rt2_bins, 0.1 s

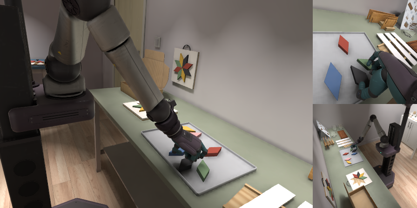R 405 -341 47, 21 18 -96, 67 -74 1, 32, tips 16 14 108, 16 79 109, 6 43 74, -10 40 66, -21 39 60. Base. Camera -48 -748 465, 54 76 -35, 83 -55 8

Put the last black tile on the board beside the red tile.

0 129 129 122 128 128 128 171 128 128 128 128 128 128 128 128 128 128 128 128 128 128 128 128 128 128
